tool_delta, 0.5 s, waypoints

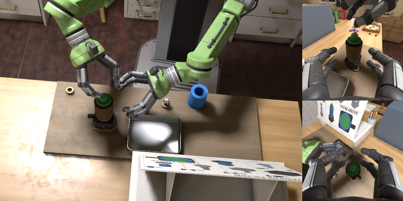R -56 991 633, 49 63 -60, -78 0 -63, 41, tips 18 -29 147, 18 29 147, -18 29 147, -18 -28 147. L -4 1082 660, -89 35 -30, -32 0 95, 78, tips 18 47 147, 18 -47 146, -18 -47 146, -18 47 146. Camera 2021, 6 85 52, 100 -7 0

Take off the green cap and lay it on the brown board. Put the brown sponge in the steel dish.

R494499503500499501501t500500500i500500500m500500500r500500500 L502503531500500500501t500500500i500499500m500499500r500500500
